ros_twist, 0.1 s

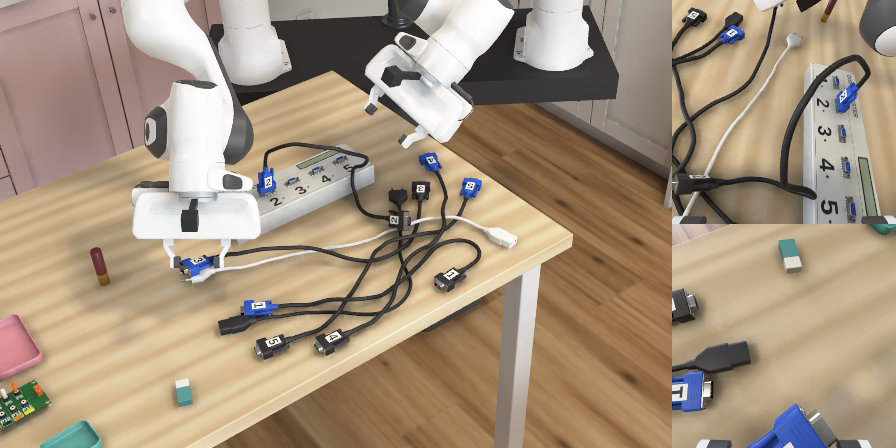R 928 -358 890, 60 -4 -80, 4 -100 8, 54. L 687 -43 977, 34 -69 -64, -75 -61 25, 80. Camera 2045 -57 1852, -78 -5 -63, -2 100 -6

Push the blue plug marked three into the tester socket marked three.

right_twist: {linear: {x: -0.043, y: 0.049, z: 0.142}, angular: {x: -0.31, y: -0.36, z: 0.57}}
right_gripper: {position: 0.044}
left_twist: {linear: {x: 0.021, y: 0.002, z: 0.025}, angular: {x: -0.30, y: 0.66, z: 0.21}}
left_gripper: {position: 0.080}
